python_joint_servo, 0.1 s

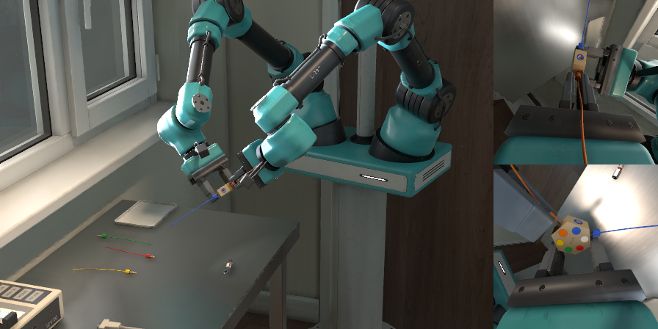R joints -13 53 80 27 47 -67, 686 -9 898, -2 64 -77, 87 -37 -33, 44. L joints -8 49 81 38 52 167, 684 42 936, 1 -76 -65, 6 -65 76, 8. Camera 2128 1088 1611, -77 -55 -34, -57 82 -2
right.servo_j([-0.222, 0.920, 1.403, 0.474, 0.822, -1.164])
right.gripper.move(0.044)
left.servo_j([-0.144, 0.849, 1.419, 0.669, 0.899, 2.916])
left.gripper.move(0.008)

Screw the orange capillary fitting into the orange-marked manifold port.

right.gripper.move(0.034)
left.servo_j([-0.139, 0.851, 1.420, 0.664, 0.895, 2.548])
left.gripper.move(0.000)
